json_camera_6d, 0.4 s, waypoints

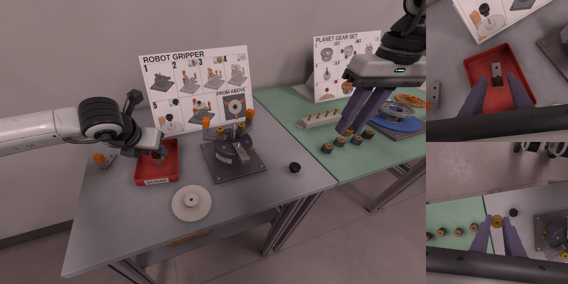R 334 -34 443, 0 73 68, -100 1 -1, 24. L -181 30 565, 6 28 96, 99 7 -8, 44. Head -1 43. Camera 474, 0 -73 -68
{"right": {"position": [0.334, -0.034, 0.443], "rotation": [0.013, 0.684, -0.730, -1.000, 0.006, -0.012], "gripper": 0.024}, "left": {"position": [-0.181, 0.030, 0.565], "rotation": [0.093, -0.959, 0.269, 0.994, 0.074, -0.081], "gripper": 0.044}, "head": [-0.020, 0.751]}

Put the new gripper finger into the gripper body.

{"right": {"position": [0.333, -0.035, 0.443], "rotation": [0.014, 0.684, -0.730, -1.000, 0.007, -0.013], "gripper": 0.000}, "left": {"position": [-0.217, 0.002, 0.537], "rotation": [0.093, -0.958, 0.271, 0.994, 0.074, -0.080], "gripper": 0.044}, "head": [-0.023, 0.750]}
